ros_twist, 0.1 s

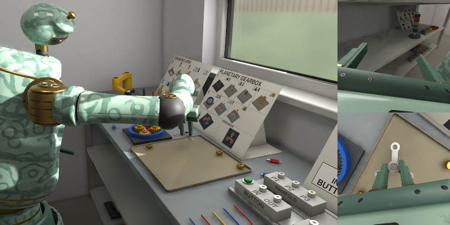R 637 -108 827, 26 23 -94, 67 -75 0, 24. L 232 309 607, 69 -72 -7, -71 -66 -25, 110. Base. Camera 24 -1100 1276, 45 84 -30, 88 -47 1

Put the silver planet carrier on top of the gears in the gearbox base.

right_twist: {linear: {x: -0.036, y: 0.082, z: 0.099}, angular: {x: 0.00, y: 0.00, z: 0.00}}
right_gripper: {position: 0.000}
left_twist: {linear: {x: 0.000, y: 0.000, z: 0.000}, angular: {x: 0.00, y: 0.00, z: 0.00}}
left_gripper: {position: 0.110}
cmd_vel: {linear: {x: 0.000, y: 0.000}, angular: {z: 0.00}}
